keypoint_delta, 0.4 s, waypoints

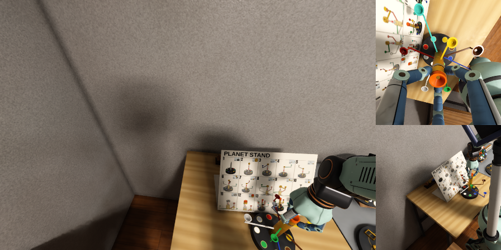R 350 525 171, 0 100 1, -28 0 -96, 29, tips 0 -23 146, 19 11 146, -20 10 145. Base. Camera 733, 0 61 79, 100 0 0

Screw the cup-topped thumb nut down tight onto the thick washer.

R500500500472501507525501493t500497500i503502500m497502500 B500500500
